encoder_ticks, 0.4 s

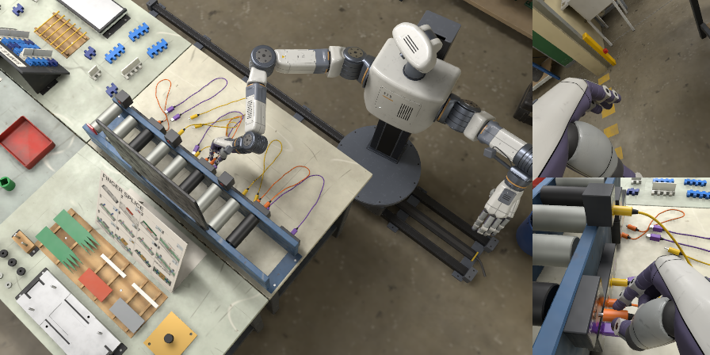R joints 106 58 -109 89 -130 95 -27, 629 -500 123, 55 -20 -81, -35 -94 -1, 0, tips 10 38 123, 16 58 126, 6 45 62, -10 43 56, -22 42 51. L joints 129 66 -72 92 91 -110 26, 448 399 418, 0 0 -100, -100 0 0, 96, tips 15 12 123, 21 -106 124, 4 -106 125, -13 -107 122, -28 -104 102. Torso joints 575. Base. Camera 1171 133 1880, -31 -22 -93, -52 85 -3
3251,2703,803,3066,574,3133,1740,0,10,38,123,16,58,126,6,45,62,-10,43,56,-22,42,51,3511,2798,1232,3090,3086,799,2344,96,15,12,123,21,-106,124,4,-106,125,-13,-107,122,-28,-104,102,575,0,0,2048

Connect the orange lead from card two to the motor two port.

3245,2690,804,3050,575,3124,1738,0,22,72,106,24,21,104,6,45,62,-11,42,56,-21,42,51,3509,2796,1230,3086,3084,802,2342,96,15,12,123,21,-106,124,4,-106,125,-13,-107,122,-28,-104,102,575,0,0,2048
